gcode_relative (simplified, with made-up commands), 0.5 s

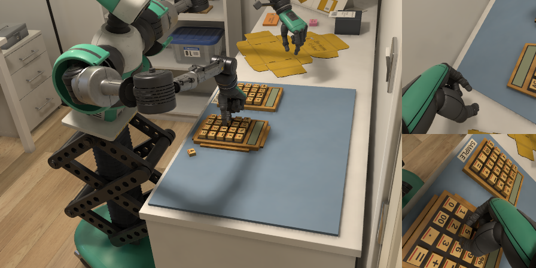R 406 25 46, -1 -31 -95, 2 95 -31, 14, tips 15 26 124, 15 66 126, 7 45 63, -10 42 56, -22 41 51. L 557 384 144, -1 0 -100, -82 57 1, 15, tips 15 -26 124, 15 -68 126, 6 -43 74, -10 -41 65, -21 -39 60. Base. Camera 803 -1206 844, -31 78 -55, 95 31 -9

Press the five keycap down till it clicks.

T1 G91 G1 X0.3 Y-5.4 Z13.3 A2.5 B-0.2 C0.5 S18.4
T1 M100 (thumb) -0.1 -1.2 0.0
T1 M100 (index) 0.0 3.1 0.0
T1 M100 (middle) 0.0 0.3 6.8
T1 M100 (ring) -0.2 -1.1 6.2
T1 M100 (little) -0.3 -1.4 4.8
T2 G91 G1 X0.0 Y0.0 Z0.0 A0.0 B0.0 C0.0 S14.8
